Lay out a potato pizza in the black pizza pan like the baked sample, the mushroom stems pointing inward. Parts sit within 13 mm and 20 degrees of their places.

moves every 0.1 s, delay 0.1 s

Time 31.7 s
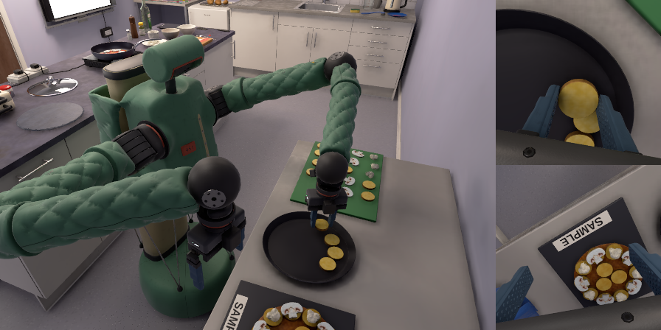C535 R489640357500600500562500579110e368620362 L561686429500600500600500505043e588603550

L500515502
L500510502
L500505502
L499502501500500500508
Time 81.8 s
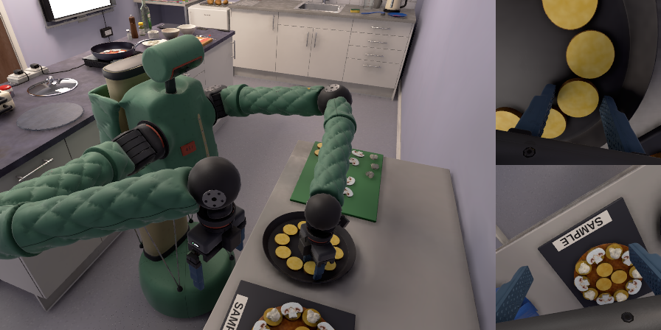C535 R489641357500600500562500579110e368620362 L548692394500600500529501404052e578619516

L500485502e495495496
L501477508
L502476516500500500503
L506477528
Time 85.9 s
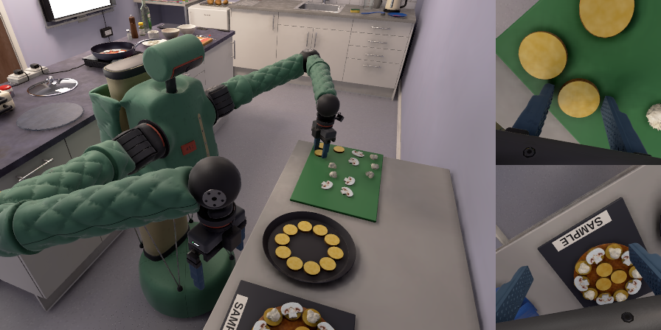C535 R489640357500600500562500579110e368620362 L581690537500600501533501406055e581633663

hold
L500499501500500500500
hold
hold
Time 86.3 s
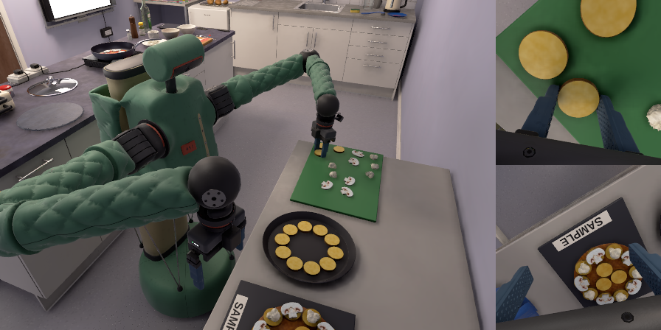C535 R489640357500600500562500579110e368620362 L581691537500600500534500406044e581633663

L499499501500500500497
hold
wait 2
L500493501
L500487500
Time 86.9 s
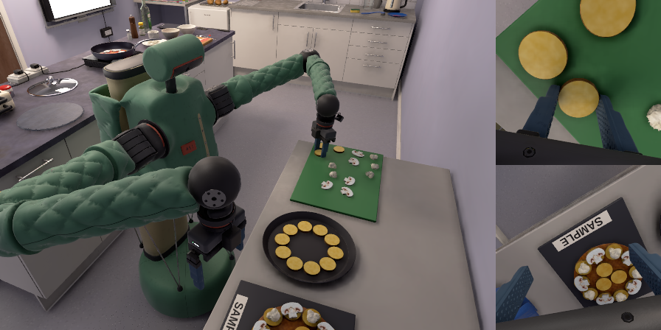C535 R489640357500600500562500579110e368620362 L581690537499600500534501406043e581633663

L498481494e504488491
L496478486
L493479473500501499500
L491485462
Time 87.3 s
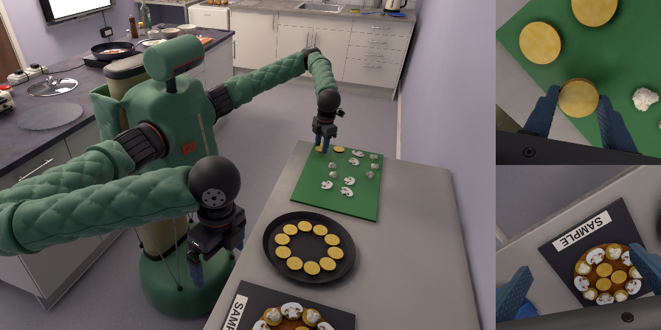C535 R489640357500600500562500579110e368620362 L579682531500600500533500406043e583627657

L488489452e523479446
L487493447e522478440
L486496444499501500500e520480436
L486498443e518484434
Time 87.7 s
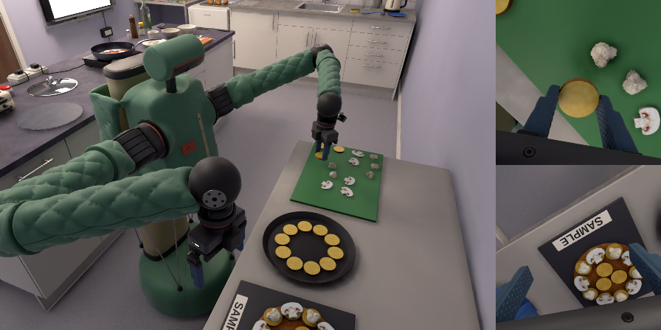C535 R489641357500600500562500579110e368620362 L574679509500600501533501405043e592618634

L486499445e514486435
L486498444e512489434
L486499444500501500500e510493434
L487499445e507495435
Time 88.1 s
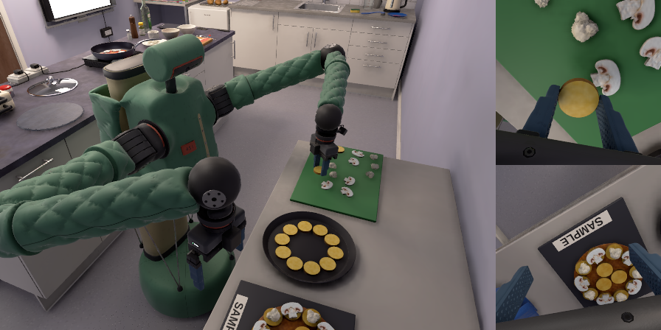C535 R489641357500600500562500579110e368620362 L569679485500600501532501405043e597612608

L487499444499501500500e503494435
L487498445e500495438
L486498444499501500500e498498436
L486499444e496501437
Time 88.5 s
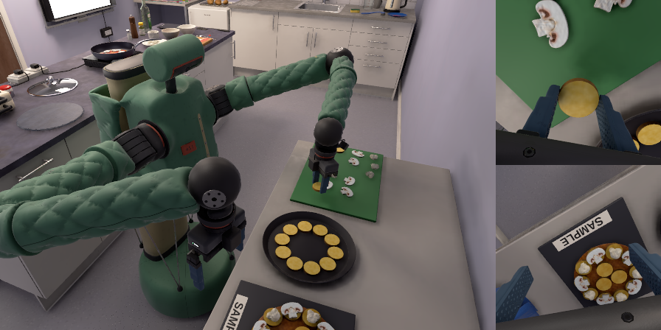C535 R489641357500600500562500579110e367620362 L564679465500600501531501405043e597610589

L486501444e493502436
L487502444e491504438
L487504445499501500500e489507439
L487507447e488510441
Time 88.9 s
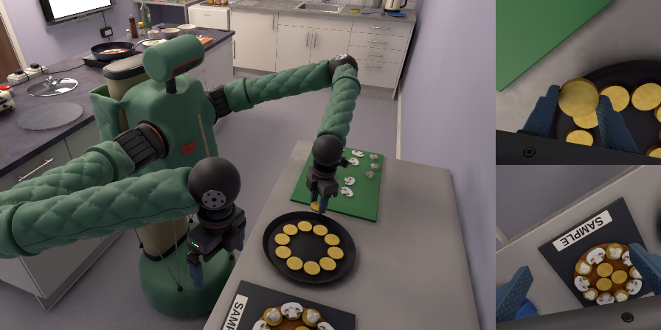C535 R489641357500600500562500579110e368620362 L559680441500600501530501405043e595609564

L489509452e488513446
L491509460499501499500e488512454
L493507473e491511466
L496505484e494509477
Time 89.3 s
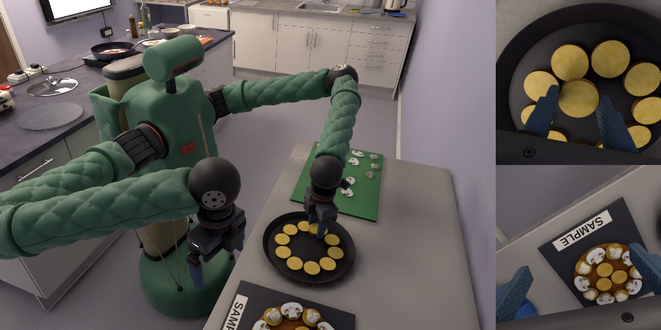C535 R489641357500600500562500579110e368620362 L554685420500600501529501404043e589612541

L498501493
hold
L500498501
hold
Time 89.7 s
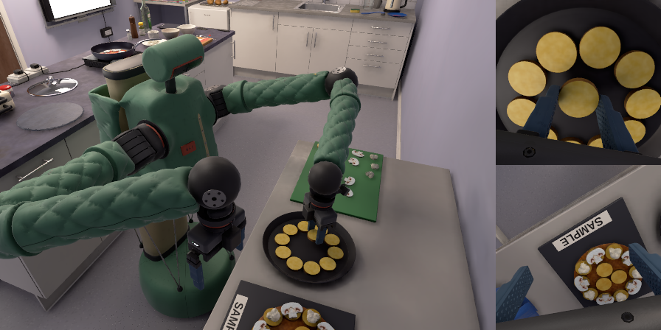C535 R489640357500600500562500579110e368620362 L554686418500600500529500404043e588613539

L500500501
L500506501
L500513502
L500514502
L500510502
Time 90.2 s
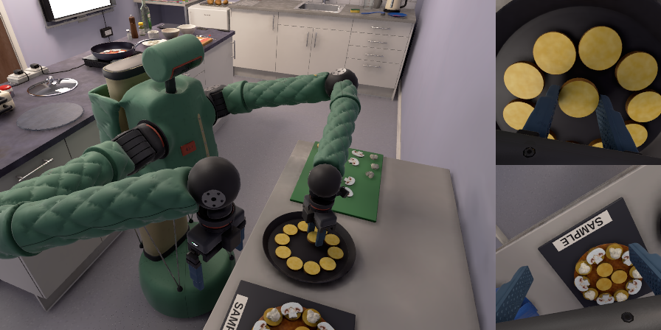C535 R489641357500600500562500579110e368620362 L554690418500600500529500404043e589615539

L500505501
L500501501500500500509
hold
hold
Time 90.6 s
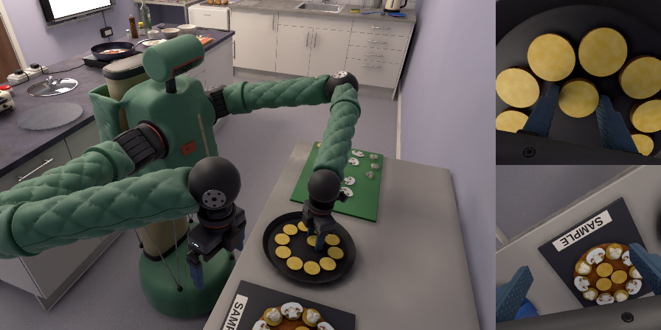C535 R489641357500600500562500579110e368620362 L554692418500600500529500404048e589616538

hold
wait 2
L500492502
L500485503e497496497
L502478508e498492502
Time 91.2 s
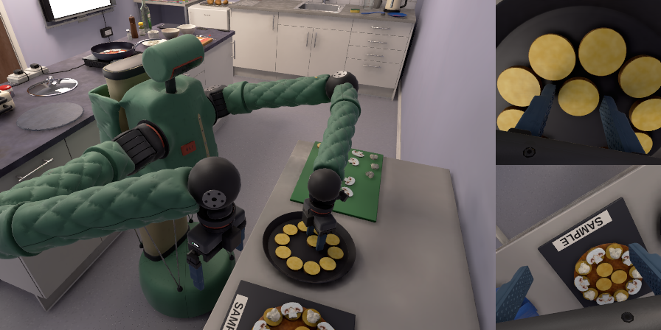C535 R489641357500600500562500579110e368620362 L554689418500600500529500404052e589615539

L504476515500500500503e501492509
L509478527e506494521
L513483538e510496531
L518488547e513500540
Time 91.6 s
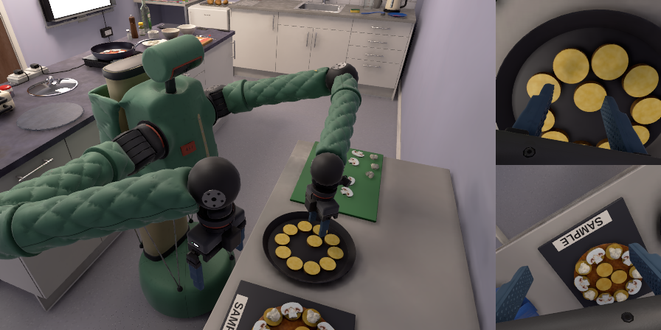C535 R489641357500600500562500579110e368620362 L558681428500600500529500404055e591610550

L519492552e513501545
L520495555e512503549
L520497555e511506549
L520499555e509507550
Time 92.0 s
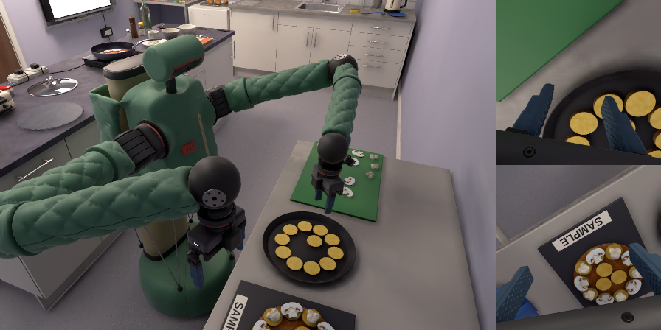C535 R489640357500600500562500579110e367620362 L566679450500600500529500404055e596610572

L520499556e507507552
L520499556e505508552
L520498556e503509553
L520499555e500509552
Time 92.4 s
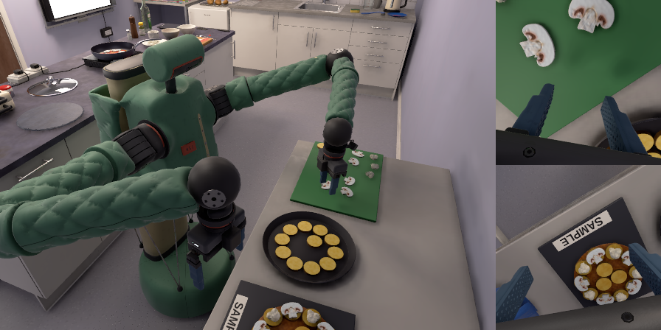C535 R489640357500600500562500579110e367620362 L574679472500600500529500404055e598612597

L521499556e498512554
L520499554e496513551
L520499555e494514552
L520499555e491513552
